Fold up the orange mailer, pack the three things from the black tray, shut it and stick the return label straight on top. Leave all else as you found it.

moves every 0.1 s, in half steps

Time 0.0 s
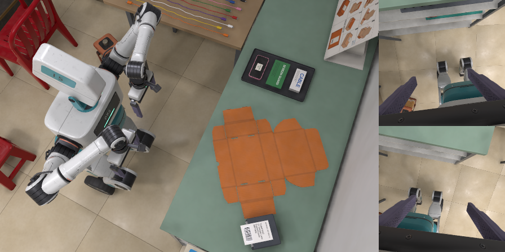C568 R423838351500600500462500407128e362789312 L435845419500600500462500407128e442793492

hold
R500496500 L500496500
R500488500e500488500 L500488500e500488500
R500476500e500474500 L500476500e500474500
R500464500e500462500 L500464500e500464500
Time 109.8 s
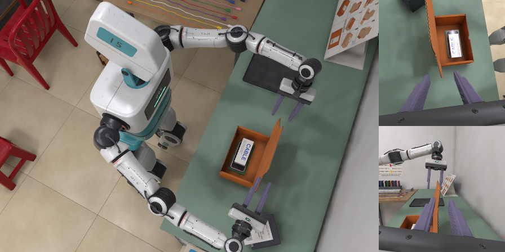C568 R552829328547502588587514453032e457827308 L577837396478593471407490536060e531788458

R500498500 L525502501480494502500
L509500499492496500500
hold
hold
R505500516498498499500
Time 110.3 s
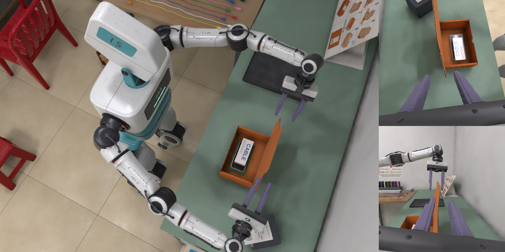C568 R552829328547501588587514453032e457827309 L579837396478591464407491535060e532790460

R511500533499496497500
R513500540501494498500
R512500535
R513498533500496500500
R511500531500496500500
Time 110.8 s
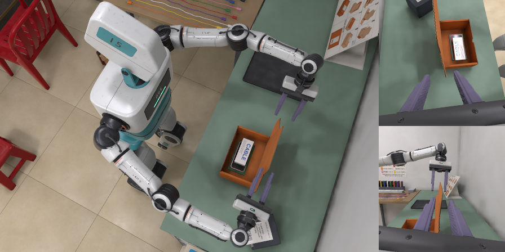C568 R555829337543501590589513457032e460828312 L579837396478591464407492535060e532790460

R509500519
hold
L500500500
hold
R500500500500500500468
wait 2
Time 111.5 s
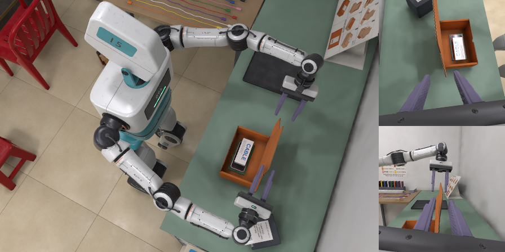C568 R557829339542501591590513458032e461828313 L579837396478591464407492535060e532790460

hold
hold
hold
hold
hold
hold
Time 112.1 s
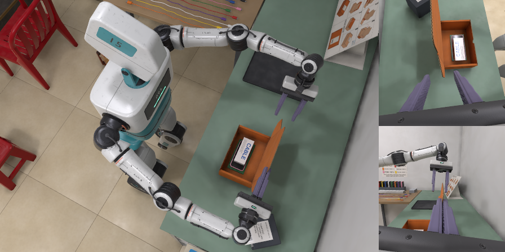C568 R556829339542501591590513458002e462828313 L579837396478591464407491535060e532790460

R502500501500500500500
R500500500499500497500
R492500504493496483500
R481500507487494467500
R474500509482494457500
